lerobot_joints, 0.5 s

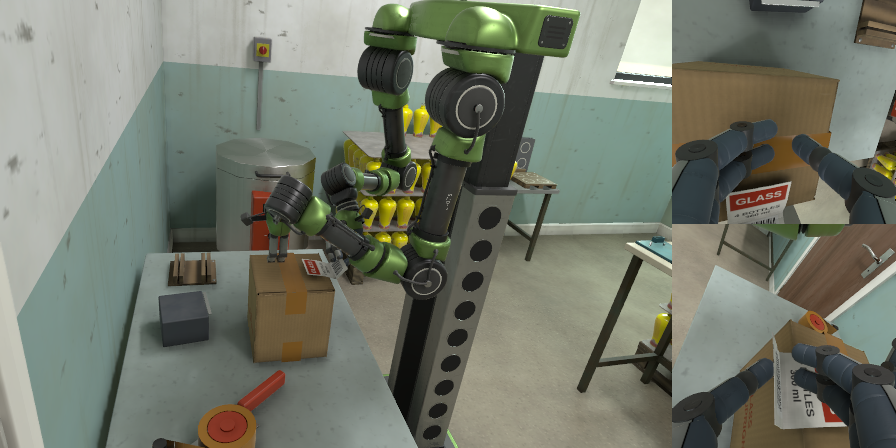R joints -38 -34 138 40 -89 7, 233 64 229, 35 82 -45, 79 0 62, 14, tips 0 -16 145, 12 15 146, -12 15 146. L joints -4 -3 127 61 -104 121, 402 60 250, 0 -31 -95, 0 -95 31, 13, tips 0 15 146, 12 -14 146, -12 -15 146. Torso joints 635. Base. Camera 558 1038 785, -27 -87 -41, -96 25 11
{"right_j1.pos": -38.4, "right_j2.pos": -33.6, "right_j3.pos": 138.1, "right_j4.pos": 39.6, "right_j5.pos": -89.1, "right_j6.pos": 6.9, "right_grip.pos": 11, "right_thumb_x.pos": 0.0, "right_thumb_y.pos": -16.0, "right_thumb_z.pos": 145.4, "right_index_x.pos": 11.5, "right_index_y.pos": 15.1, "right_index_z.pos": 146.0, "right_middle_x.pos": -11.5, "right_middle_y.pos": 15.0, "right_middle_z.pos": 146.2, "left_j1.pos": -4.2, "left_j2.pos": -3.2, "left_j3.pos": 127.2, "left_j4.pos": 60.7, "left_j5.pos": -104.0, "left_j6.pos": 121.4, "left_grip.pos": 10, "left_thumb_x.pos": 0.0, "left_thumb_y.pos": 15.4, "left_thumb_z.pos": 145.6, "left_index_x.pos": 11.5, "left_index_y.pos": -14.1, "left_index_z.pos": 146.3, "left_middle_x.pos": -11.5, "left_middle_y.pos": -14.8, "left_middle_z.pos": 146.3, "t1.pos": 635.0, "forward.pos": 0.0, "left.pos": 0.0, "turn_left.pos": 0.0}

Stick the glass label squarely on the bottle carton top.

{"right_j1.pos": -36.1, "right_j2.pos": -31.9, "right_j3.pos": 136.6, "right_j4.pos": 40.1, "right_j5.pos": -90.8, "right_j6.pos": 5.3, "right_grip.pos": 11, "right_thumb_x.pos": 0.0, "right_thumb_y.pos": -17.0, "right_thumb_z.pos": 145.5, "right_index_x.pos": 11.5, "right_index_y.pos": 14.9, "right_index_z.pos": 146.1, "right_middle_x.pos": -11.5, "right_middle_y.pos": 15.8, "right_middle_z.pos": 146.1, "left_j1.pos": -4.3, "left_j2.pos": -3.2, "left_j3.pos": 127.1, "left_j4.pos": 60.6, "left_j5.pos": -103.9, "left_j6.pos": 121.4, "left_grip.pos": 11, "left_thumb_x.pos": 0.0, "left_thumb_y.pos": 15.6, "left_thumb_z.pos": 145.7, "left_index_x.pos": 11.5, "left_index_y.pos": -14.2, "left_index_z.pos": 146.2, "left_middle_x.pos": -11.5, "left_middle_y.pos": -15.0, "left_middle_z.pos": 146.3, "t1.pos": 635.0, "forward.pos": -0.1, "left.pos": 0.2, "turn_left.pos": 0.0}
